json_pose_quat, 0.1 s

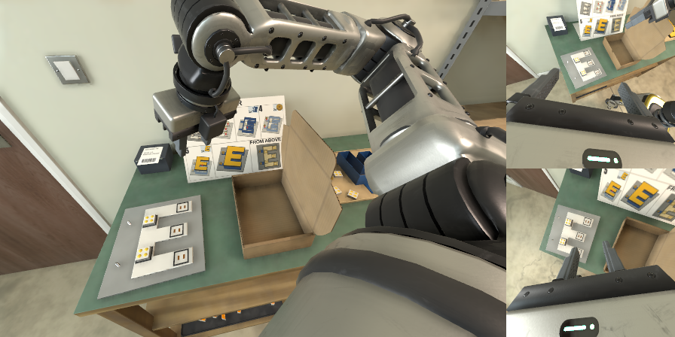R 396 -190 333, 49 0 -87, 0 -100 0, 44. L 381 171 420, 32 -70 -64, -91 -42 0, 110. Base. Head -44 40. Camera 101 -59 526, 55 -53 -65, -70 -72 0
{"right": {"position": [0.396, -0.190, 0.333], "rotation": [0.002, 0.967, 0.000, 0.255], "gripper": 0.044}, "left": {"position": [0.381, 0.171, 0.420], "rotation": [0.229, 0.763, -0.487, 0.359], "gripper": 0.110}, "base": [0.000, 0.000, 0.000], "head": [-0.772, 0.702]}

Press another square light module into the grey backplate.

{"right": {"position": [0.374, -0.237, 0.341], "rotation": [-0.009, 0.966, 0.035, 0.257], "gripper": 0.041}, "left": {"rotation": [0.228, 0.763, -0.487, 0.358]}}
